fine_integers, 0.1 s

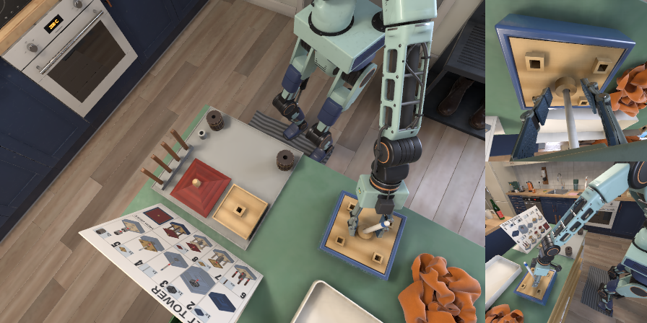R 432 555 85, 32 35 -88, -73 68 0, 60. Base. Camera 679 473 879, -13 -35 -93, -78 62 -13
43206,55454,8474,-10722,24510,2654,5954,0,0,0

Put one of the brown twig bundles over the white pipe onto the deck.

42547,54603,10474,-10726,24507,2641,8158,1,0,0
